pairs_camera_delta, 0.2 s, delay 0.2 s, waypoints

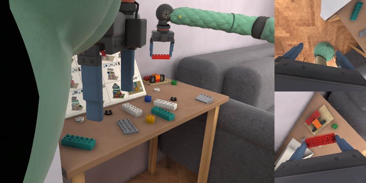R 127 -200 1160, -4 89 45, 99 -1 10, 94. L -36 6 331, -2 94 34, 30 -32 90, 110. Base. Camera 1113, 3 -94 -34

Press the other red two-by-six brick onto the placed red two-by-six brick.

R: position x=-21 y=-2 z=+54 rotation rx=+0.8 ry=-15.5 rz=-5.1 grip=-10 | L: position x=+0 y=+1 z=+0 rotation rx=-0.2 ry=+0.2 rz=+0.1 | base forward=+0 left=+0 turn_left=+0.0
